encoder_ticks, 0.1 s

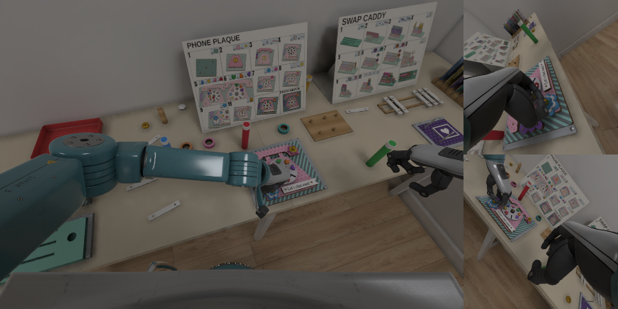R joints 41 106 -67 127 87 -21 -8, 336 -392 953, 1 0 -100, 86 50 0, 17, tips 17 24 107, 17 70 107, 6 44 74. L joints 63 7 -99 91 32 -48 42, 372 -120 815, 0 -1 -100, -52 86 -1, 0, tips 17 -40 105, 20 -50 106, 7 -43 69. Torso joints 346. Base. Head 0 57. Camera 124 1 1388, 54 0 -84, 0 -100 0
2510,3252,1291,3497,3034,1809,1963,17,17,24,107,17,70,107,6,44,74,2760,2128,923,3082,2413,1497,2527,0,17,-40,105,20,-50,106,7,-43,69,346,0,0,2048,2048,2699

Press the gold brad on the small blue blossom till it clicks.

2510,3254,1292,3498,3036,1809,1962,18,17,24,107,17,70,107,7,44,74,2759,2131,922,3088,2411,1490,2528,0,19,-52,99,22,-39,100,7,-43,66,345,0,0,2048,2048,2699
